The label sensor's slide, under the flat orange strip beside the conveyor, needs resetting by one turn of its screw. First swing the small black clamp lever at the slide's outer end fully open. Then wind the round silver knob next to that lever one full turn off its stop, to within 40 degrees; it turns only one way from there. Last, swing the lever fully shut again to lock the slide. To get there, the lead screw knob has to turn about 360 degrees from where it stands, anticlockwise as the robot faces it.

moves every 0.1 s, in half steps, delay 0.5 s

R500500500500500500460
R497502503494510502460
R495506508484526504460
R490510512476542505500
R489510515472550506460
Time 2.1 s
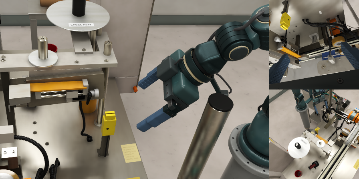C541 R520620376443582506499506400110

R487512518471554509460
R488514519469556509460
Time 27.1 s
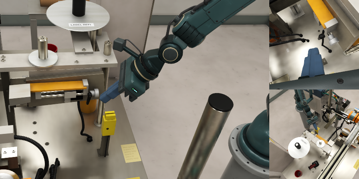C541 R499650410439579501502500600000

R521460481
R509480490
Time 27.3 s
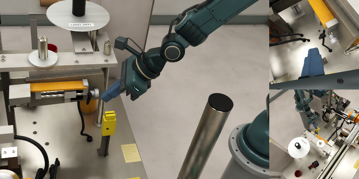C541 R502644407438579501502500600001

R503492497
hold
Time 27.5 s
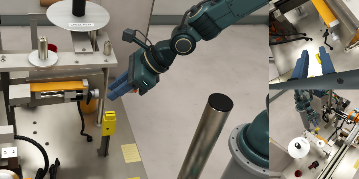C541 R506637404438579501502500600041

hold
hold
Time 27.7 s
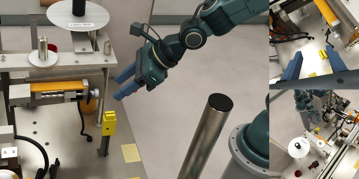C541 R508633402438579501502500600050

hold
hold
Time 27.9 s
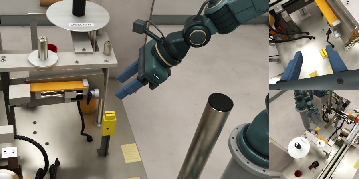C541 R509632402438579501502500600050

hold
hold
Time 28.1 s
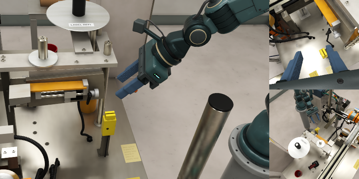C541 R509632402438579501502500600050

hold
hold
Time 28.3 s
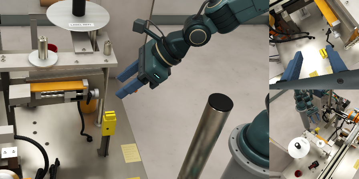C541 R508632402438579501502500600050

hold
hold
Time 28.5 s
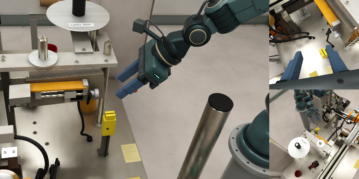C541 R508632402438579501502500600050

hold
hold
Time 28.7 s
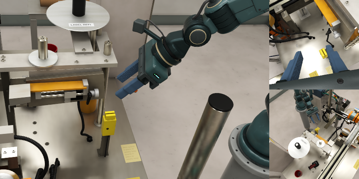C541 R508632402438579501502500600050

done
